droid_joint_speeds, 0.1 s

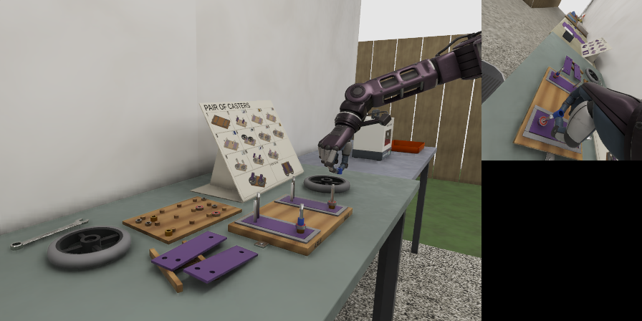R joints 89 73 -111 94 126 -51 -72, 437 -297 110, -1 -1 -100, 28 96 -1, 3, tips 15 27 91, 15 47 92, 6 37 57, -8 34 50, -18 34 46. Torso joints 708. Base. Camera 198 491 307, 54 -82 -21, -83 -55 1

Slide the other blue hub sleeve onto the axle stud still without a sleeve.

[-0.02, -0.03, 0.00, 0.01, -0.01, 0.03, 0.03, 1.00, 0.000, 0.000, 0.000, 0.000, 0.000, 0.000, 0.000, 0.000, 0.000, 0.000, 0.000, 0.000, 0.000, 0.000, 0.000, 0.000, 0.000, 0.000, 0.00]
